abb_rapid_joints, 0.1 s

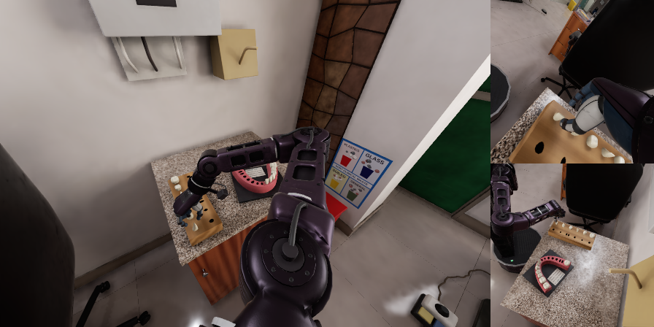R joints 93 98 -104 128 100 -49 -30, 336 -283 91, -1 -2 -100, 60 80 -2, 16, tips 12 19 104, 13 60 106, 6 36 63, -8 34 56, -18 33 50. Torso joints 570. Base. Head -69 39. Camera 81 -83 543, 28 -72 -63, -93 -37 0
MoveAbsJ [93.0,97.8,-104.1,128.3,99.8,-49.4,-29.7], vmax, fine, tool0;
g_MoveTo 16.5;
Set_thumb [12.4,19.0,104.3];
Set_index [12.6,59.7,105.6];
Set_middle [5.6,36.4,62.6];
Set_ring [-8.4,33.8,55.6];
Set_little [-17.9,32.6,50.0];
Set_torso [570.2];
Set_base [0.0,0.0,0.0];
Set_head [-68.6,38.9];

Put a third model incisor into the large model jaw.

MoveAbsJ [91.6,97.5,-105.6,127.8,98.6,-46.8,-30.4], vmax, fine, tool0;
g_MoveTo 16.7;
Set_thumb [12.6,18.6,105.1];
Set_index [12.1,59.7,105.5];
Set_middle [5.6,36.4,62.8];
Set_ring [-8.5,33.8,55.0];
Set_little [-17.3,32.7,49.4];
Set_base [0.1,0.2,0.0];
